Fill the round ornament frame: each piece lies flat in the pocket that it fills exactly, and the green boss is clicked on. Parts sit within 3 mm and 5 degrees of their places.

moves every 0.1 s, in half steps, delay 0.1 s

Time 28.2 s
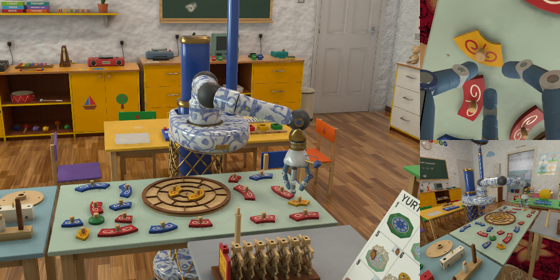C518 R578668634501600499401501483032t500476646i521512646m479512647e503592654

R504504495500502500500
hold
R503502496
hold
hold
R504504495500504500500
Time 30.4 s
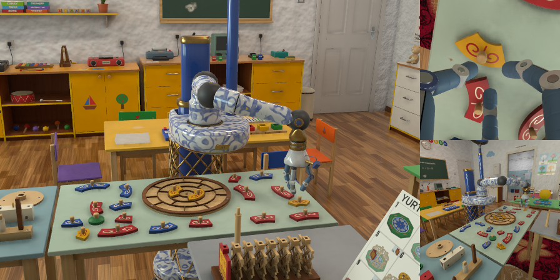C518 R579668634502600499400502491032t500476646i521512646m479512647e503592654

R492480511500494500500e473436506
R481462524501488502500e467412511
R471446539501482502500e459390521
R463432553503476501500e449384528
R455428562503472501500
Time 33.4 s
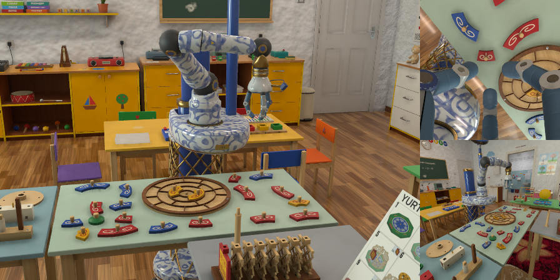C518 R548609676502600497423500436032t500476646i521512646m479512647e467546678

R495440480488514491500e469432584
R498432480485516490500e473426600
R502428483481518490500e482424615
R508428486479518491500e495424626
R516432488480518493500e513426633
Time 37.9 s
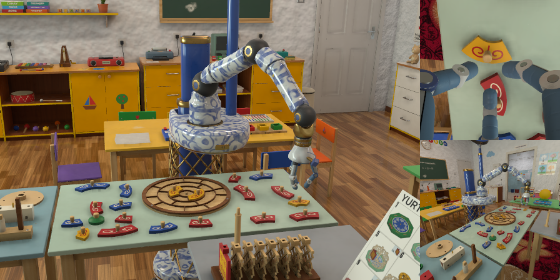C518 R583666633499600501402499519032t500476646i521512646m479512647e547559681

R502520495
R503512496
hold
hold
hold
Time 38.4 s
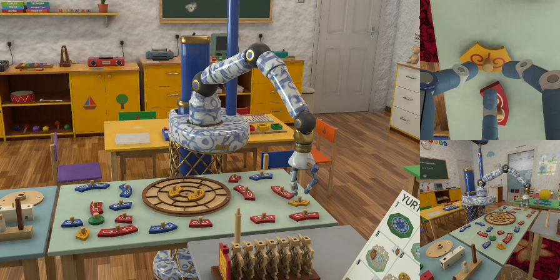C518 R583669633499600500402499519032t500476646i521512646m479512647e547560681

R504512495t500504500i496498500m505497499
R507520496
R508526498t500504500m505497500
R506530499t500504500i496498500m504498500
R504526495t500504500i496498500m504498500
R504520495t500504500i496498500m504498500
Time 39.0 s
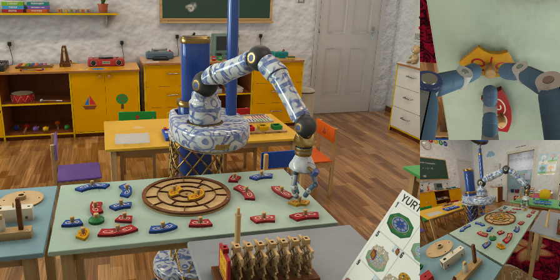C518 R584674634499600500402499519020t500482646i516510646m485509646e549564680

R503514496t500504500i496498500m504498500
R503510496t500504500i496498500m504498500
Rt500504500i496497500m504497500
Rt500499500i501500500m504497500
Rt500504498i495496497m505497497
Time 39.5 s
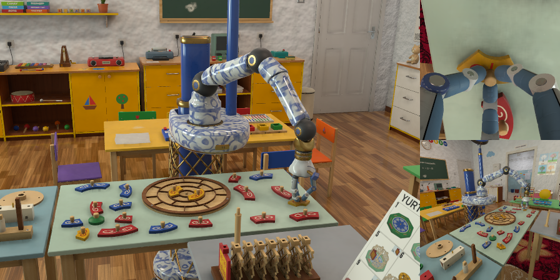C518 R584676634500600500402500519011t500486647i512508647m489506647e549564679

Rt500509495i488493492m511494492
Rm510494493
Ri488494494m509495494
R504496495i489494494
R503484494
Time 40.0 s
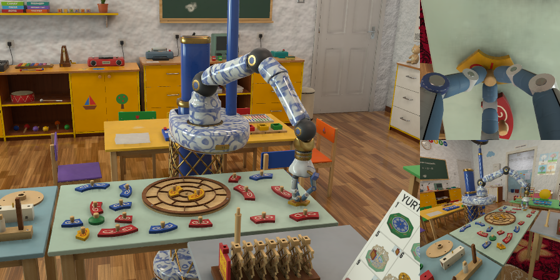C518 R584676634500600500402499519009t500487646i511507646m491505646e549564680

R496468497500502500500i490493494
R484456500
R462454505500504500500
R435462511502508499500
R411476518502512499500t500509496i489493494m510494495e442406535
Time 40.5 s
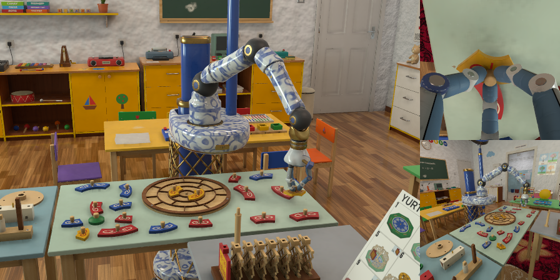C518 R575665636500600500403500522009t500487646i511507646m491505646e543552683

R394490523501512502500i488492493m511494494e436412534
R387500527501514502500t500511495i486491492m513493493e439422534
R382504527501514502500t500512494i485490491m514492491
R384502526501514502500
R382502527503514501500
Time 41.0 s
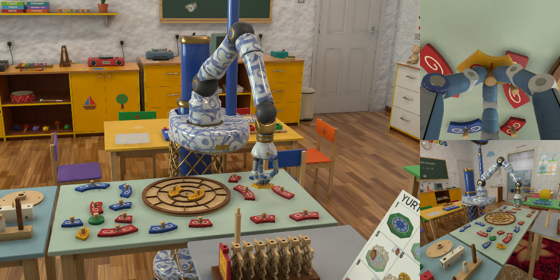C518 R545663643500600499406501535008t500487646i511507646m491505646e528539685

R382502527503514501500
R383502524501514502500
R383502524501514502500
R381504525501514502500
R382504527503514501500
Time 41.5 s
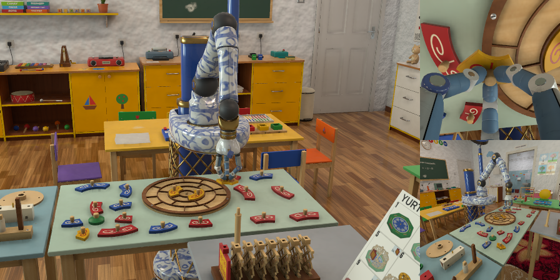C518 R512663651501600500412501547008t500487646i511507646m491505646e511532685

R384502526507514501500
R394504523513512499500e427476521
R412506515517510497500
R436512508521508497500
R464524504523506496500
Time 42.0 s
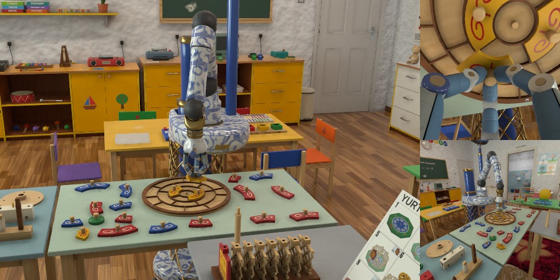C518 R487664658503599512417496556008t500487646i511507646m491505646e496533682

R483528498519502496500
R493526495515500498500
R498518497509500500500
hold
hold
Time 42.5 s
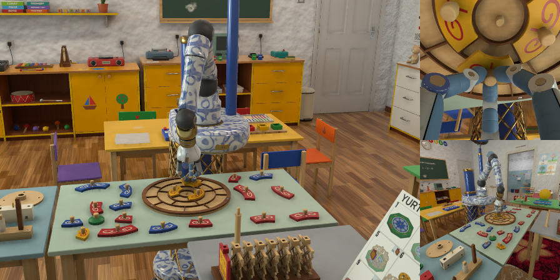C518 R484669658506597523417492556008t500487646i511507646m491505646e494540676

hold
hold
hold
R500504496
R499504494
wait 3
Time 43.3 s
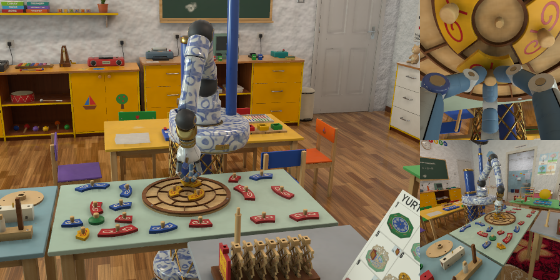C518 R484669658505597523417492556008t500487646i511507646m491505646e494540676

R500508496497500499500m513493492
R499516494496500500500
R499518494
R502516495
R499512494
R498508492498500501500
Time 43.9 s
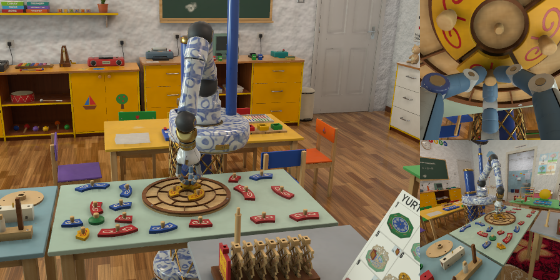C518 R484672657505598521417493556008t500487646i511507646m491505646e493542674

R499506494492500502500
R502508499481500504500
R503510505472500507500
R502512508466500510500
R503510505476500507500
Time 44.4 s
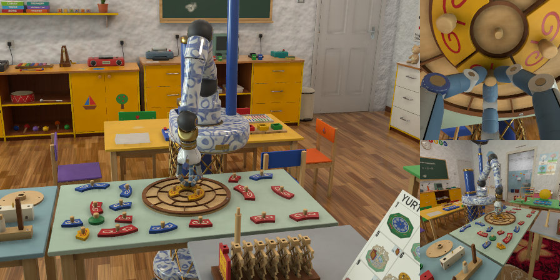C518 R484674658502600505418498557008t500488646i511507646m491505646e493538678

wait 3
Rt500506497i492494496m506496496
R500506496t500499500i499500500m501500500
Ri501500500m499500500
Rt500499500i501501500m499501500
Rt500498500i502501500m498501500
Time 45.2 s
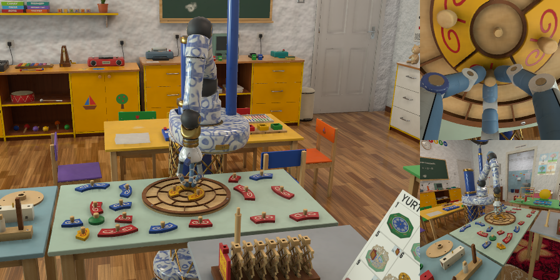C518 R484675658500600498418501557011t500486646i512508647m490506646e493537678

Rt500497500i502501500m498501500
R501502497i502501500m498501500
Rt500501500i500500499
R501492497t500495500i505502500m494504500
R501476497t500493500i506503500m492504500
R495466496503502501500
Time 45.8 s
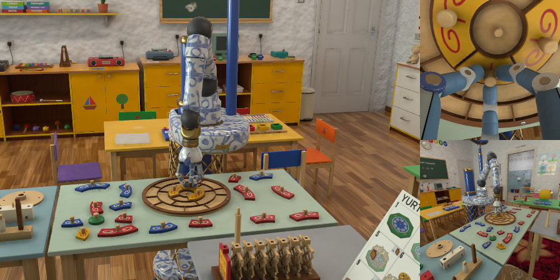C518 R484673658500600498418501557021t500481646i516509646m485509646e493535680

R488464495504504500500i504502500
R471474493503512498500
R446490494502524499500m499501500
R421500494502536499500
R401502491503546501500
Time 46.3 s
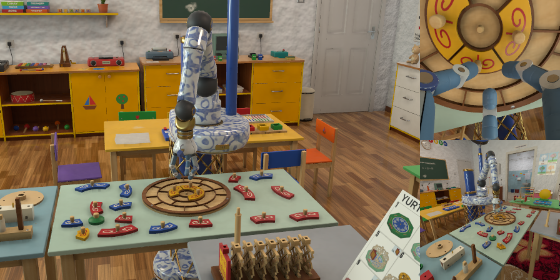C518 R475666658500600500426500567032t500476646i521512646m479512646e489533684

R388502492501550502500e435494523
R383504492500550500500e432496522
R383504492500550500500e437500519
R385504491501552502500e443506516
R389508491499550503500
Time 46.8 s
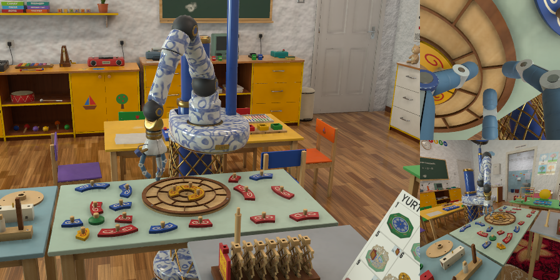C518 R445666656501600500463500593032t500476646i521512646m479512646e475538681

R402512493499544503500
R425514494499532503500
R453512494500520500500
R475508496500510500500
hold
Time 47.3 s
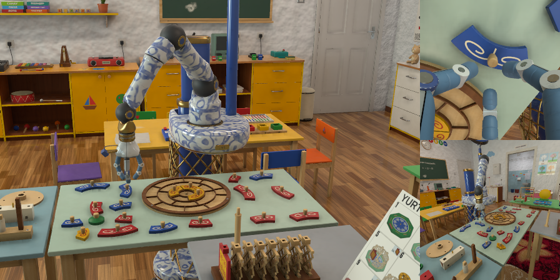C518 R424669655501600500494500600032t500476646i521512646m479512646e467545679

R498504497
hold
hold
R501508497t500504500i496498500m503498500
R501516497
R499524498500498500500t500504500m504498500
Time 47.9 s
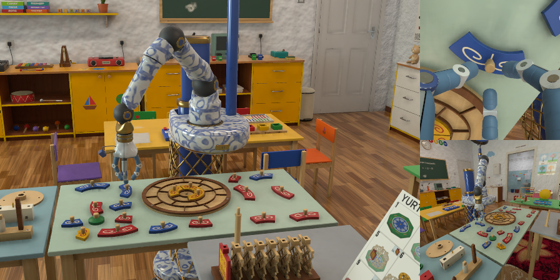C518 R424670655500600500494500600029t500478646i520511646m480511646e467546678

R498528497t500504500i496498500m504498500
R500528496t500504500
R500524496t500504500i496498500m504498500
R501516497t500504500i496498500m504498500
Rt500504500i496498500m504498500
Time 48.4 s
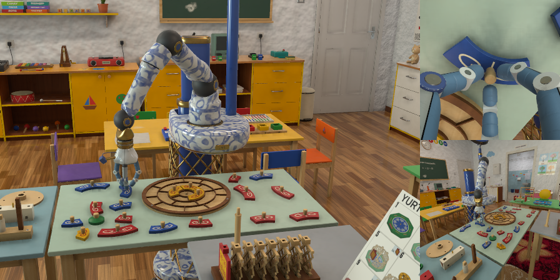C518 R424676655500600500494500600017t500484646i514509646m485509646e465550676

R499504498t500504500i496498500m504498500
R498504497t500500501i498499500m504498500
Rt500501500i499499500m500499500
Rt500505497i493495496m506496496
Rt500510495i488492493m511493493
Rm511494494
Ri489493494
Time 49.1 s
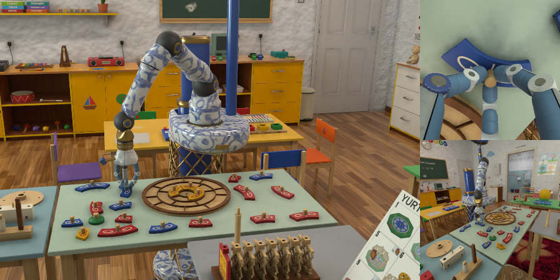C518 R424676655500600500494500600009t500488646i511507646m490506646e464550676

R499502498
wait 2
R499500498
R499490498
R501476497500498500500
R504460495500490500500
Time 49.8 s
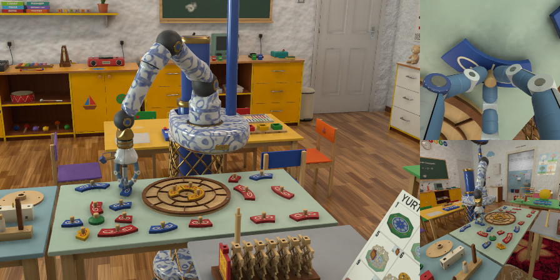C518 R424674655500600500493500600009t500488646i511507646m490506646e465548677

R509450491500476500500
R518456487502454499500
R526470485502434499500
R533484481500416500500t500509495i489493493m510494494
R537496479500404500500t500511494i487492492m512493493
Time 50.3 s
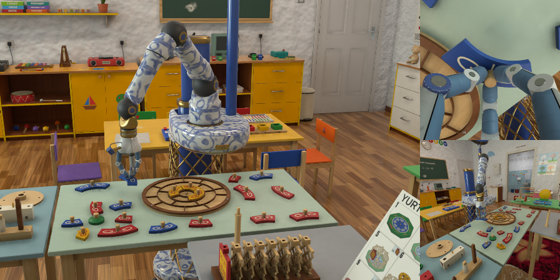C518 R431663652499600500439500579009t500488646i511507646m490506646e469540682

R540502477502398499500t500512494i486491491m513492492e481472540
R539504476501398497500i485490490m514492491e480474541
R538502478501400497500e485474538
R538502478499400498500t500512494
R538502478499400498500
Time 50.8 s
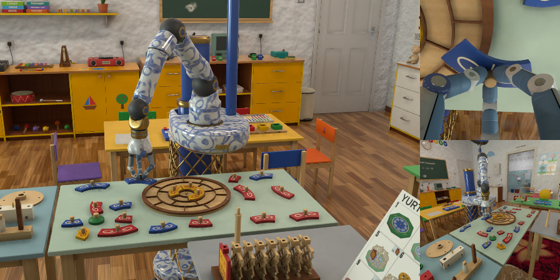C518 R441663647500600500400500496008t500488646i511506646m490506646e467538685

R540504477499398498500
R540504477500398500500
R540504477500398500500
R540502477501400497500
R540502477502398499500
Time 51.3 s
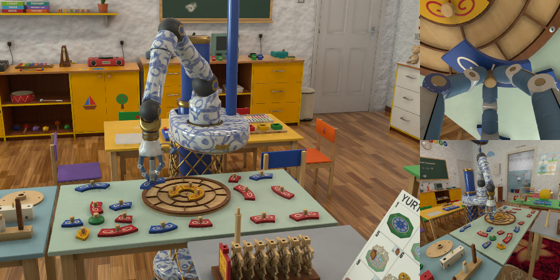C518 R451663642500600500438500422008t500488646i511506646m490506646e465539686

R538504478499398503500e489482529
R538504478497402506500e495478528
R536506482498416513500e514472522
R531510485496432518500
R519520489495458519500
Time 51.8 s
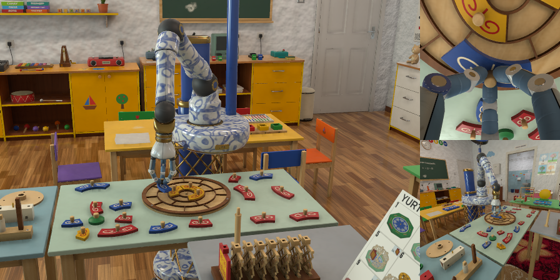C518 R461664638490599495520497402008t500488646i511506646m490506646e468539684

R509528495493478520500
R504530495493490516500
R503524496494498510500
R501514497t500511495i488492493m511493494
Rt500509495i490493494m509495495
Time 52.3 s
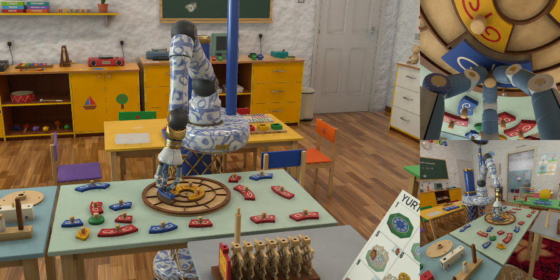C518 R462670638481598489527495404008t500488646i511506646m490506646e479540678

R498502497501500502500
hold
hold
R499506494
R498510492
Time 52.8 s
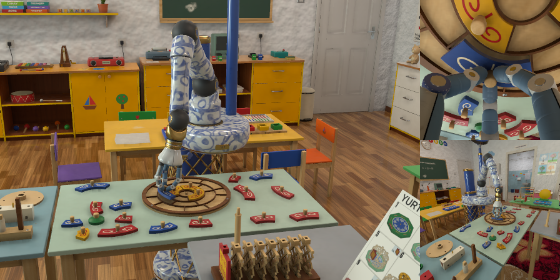C518 R462670637480597490527495404009t500488646i511506646m490506646e479540678

R497512495
R498514497
R501512497
R503508496
R503506496503500494500
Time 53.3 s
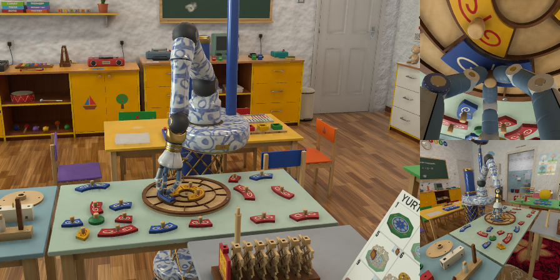C518 R462672637480598490527495404009t500488646i511507646m490506646e480542676

R500508496510500485500
R490512494515500473500
R488516491516500468500
R492512493510500476500t500510495i488492493m511493494
Rt500511495i487491492m512492493
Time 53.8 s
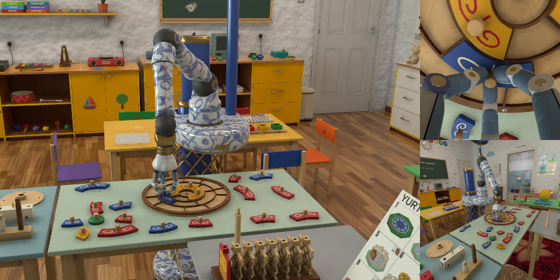C518 R461674637500600500526500403009t500488646i511507646m489506646e459549680

Rt500510495i488492493m511493494
Rt500508496i490493494m509494495
Rt500507497i492494495m508495496
Rt500502499i497498499m503498499
Rt500499500i501500500m499500500
Rt500499500i501501500m499501500
R500506496t500498500i502501500m499501500
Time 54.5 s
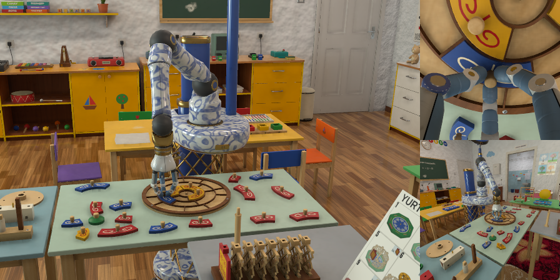C518 R461674637500600500526500403012t500487646i512508647m488507646e458549680

Rt500498500m498501500
Rt500497500i502501500
hold
R501498497t500497500i503501500m497501500
R501482497t500492500i507503500m493504500
R498468497500502500500
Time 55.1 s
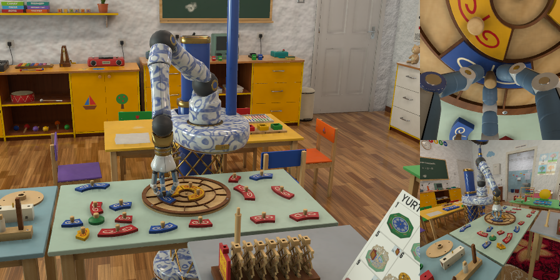C518 R461674637500600500526500403019t500482646i515509646m485508646e459548681

R493464495501508502500
R485470490501520502500
R472484483500540500500
R458498478500564500500
R444504474500584500500e489490518
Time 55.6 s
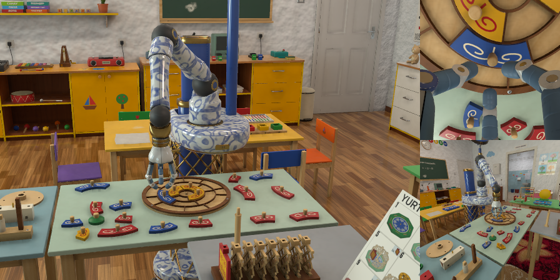C518 R455666634500600500497500400032t500476646i521512647m479512646e460545683

R432504469500600500500e488494516
R427502468500604500500e490496510
R429504467501606502500e492498507
R429504467501606502500
R430508468499604503500
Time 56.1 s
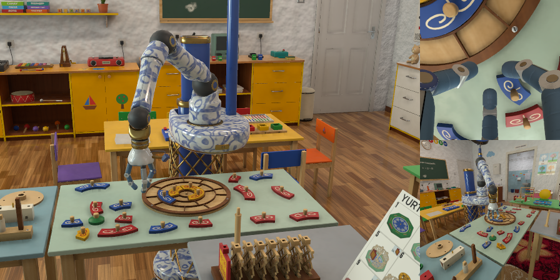C518 R438666628500600501421501438032t500476646i521512647m479512646e458552678

R438512471499592503500
R447514475498578501500
R462514482498554501500
R477510488498532501500
hold
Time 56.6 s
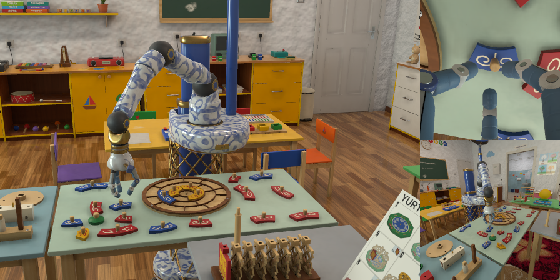C518 R424669622500600500400500506032t500476646i521512647m479512646e457560673

R497504495
hold
hold
R498512497t500503500i497498500m503498500
R501520497t500504500i496498500m504498500
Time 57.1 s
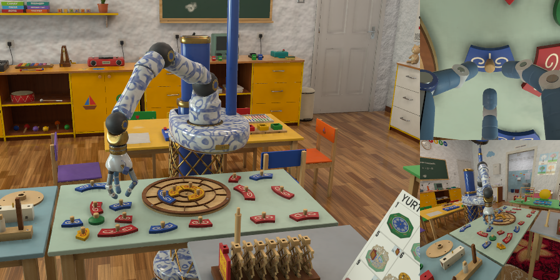C518 R424669622500600500400500507031t500477646i520511647m480512646e457560673

R501528497502502499500t500504500i496498500m504498500
R500530496t500504500i496498500m504498500
R498526497t500504500i496498500m504498500
R500520496t500504500i496498500m504498500
R500514496t500504500i495498500m504497500
